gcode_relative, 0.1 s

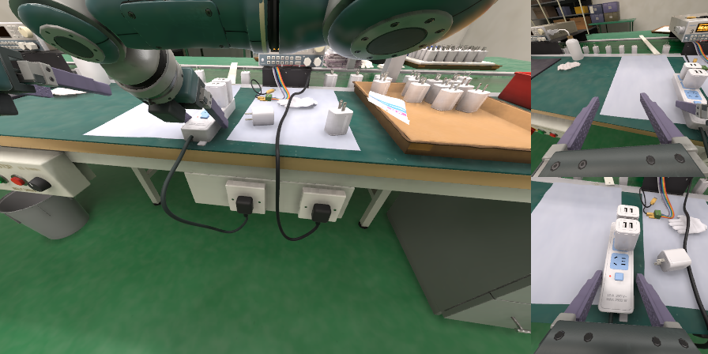R 519 -166 20, 51 -51 -70, -70 -71 0, 63. L 587 8 93, 80 -45 -38, -49 -87 0, 76. Camera 167 -51 167, 61 -46 -65, -61 -80 0

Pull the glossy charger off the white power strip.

T1 G91 G1 X0.0 Y0.0 Z0.0 A0.0 B0.0 C0.0 S40.2
